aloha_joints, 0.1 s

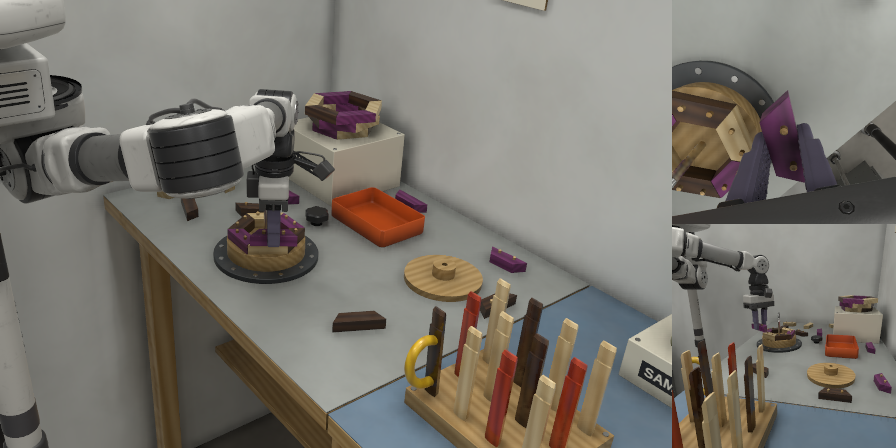R joints 83 109 -90 133 -76 77 83, 578 -92 968, 0 0 -100, -56 -83 0, 25. Torso joints 667. Base. Camera -29 -1026 1587, 55 69 -47, 80 -60 5
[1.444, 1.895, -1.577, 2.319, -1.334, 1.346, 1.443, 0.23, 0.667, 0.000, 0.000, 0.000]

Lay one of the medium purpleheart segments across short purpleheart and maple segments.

[1.376, 1.899, -1.570, 2.340, -1.332, 1.343, 1.706, 0.00, 0.668, 0.000, 0.000, 0.000]
